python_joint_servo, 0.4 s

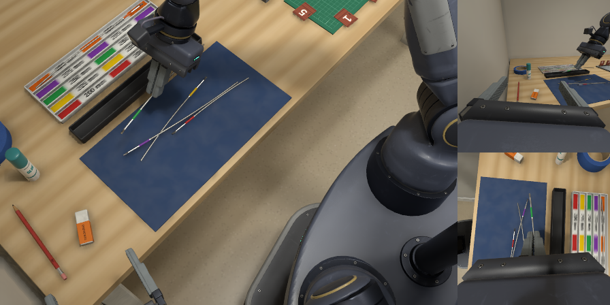R joints -25 39 -10 84 13 50 102, 537 5 887, 12 44 -89, 99 -6 10, 2. L joints 56 9 -1 132 90 74 18, 399 336 942, 90 -43 -7, -43 -90 -7, 110. Torso joints 391. Camera 178 339 1612, 22 -37 -90, -85 -52 0
right.servo_j([-0.438, 0.675, -0.169, 1.460, 0.219, 0.877, 1.773])
right.gripper.move(0.002)
left.servo_j([0.970, 0.150, -0.026, 2.299, 1.572, 1.296, 0.317])
left.gripper.move(0.110)
torso.move(0.391)

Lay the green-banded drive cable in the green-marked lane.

right.servo_j([-0.370, 0.878, -0.205, 1.093, 0.215, 0.944, 1.778])
right.gripper.move(0.005)
left.servo_j([0.971, 0.150, -0.027, 2.299, 1.571, 1.297, 0.317])
